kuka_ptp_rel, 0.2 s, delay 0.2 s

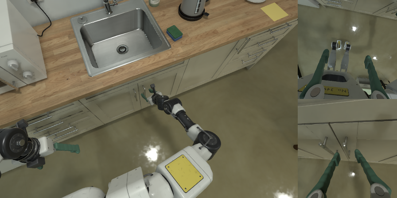R joints 52 67 -36 89 -25 -11 70, 656 -547 477, 68 15 -71, 21 -98 -1, 52. L joints 170 -5 -82 98 -84 47 -160, 362 -70 928, -7 0 -100, 0 -100 0, 124. Torso joints 287. Camera 202 -369 1571, 34 -15 -93, -40 -92 0

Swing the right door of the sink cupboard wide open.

R: PTP_REL {A1 0.91, A2 -1.16, A3 -0.25, A4 -1.51, A5 -0.31, A6 0.11, A7 -0.88}
